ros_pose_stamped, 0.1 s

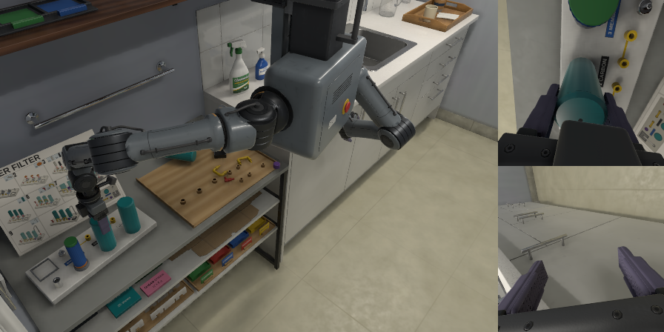R 18 -593 66, -4 -71 -70, -2 70 -71, 94. L 489 484 142, 0 0 -100, 98 -19 0, 57. Base. Camera -387 925 1118, 41 -64 -65, -84 -54 0
right_pose: {position: {x: 0.0179, y: -0.5930, z: 0.0662}, orientation: {x: 0.000, y: -0.922, z: 0.387, w: 0.023}}
right_gripper: {position: 0.0940}
left_pose: {position: {x: 0.4890, y: 0.4845, z: 0.1421}, orientation: {x: -0.773, y: -0.635, z: 0.000, w: 0.000}}
left_gripper: {position: 0.0574}
base: {forward: 0.0000, left: 0.0000, turn_left: 0.000}

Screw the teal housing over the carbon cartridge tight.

right_pose: {position: {x: 0.0185, y: -0.5930, z: 0.0661}, orientation: {x: -0.001, y: -0.922, z: 0.387, w: 0.023}}
left_pose: {position: {x: 0.4903, y: 0.4841, z: 0.1432}, orientation: {x: -0.772, y: -0.636, z: 0.000, w: 0.000}}
left_gripper: {position: 0.0684}
base: {forward: 0.0001, left: 0.0000, turn_left: 0.000}
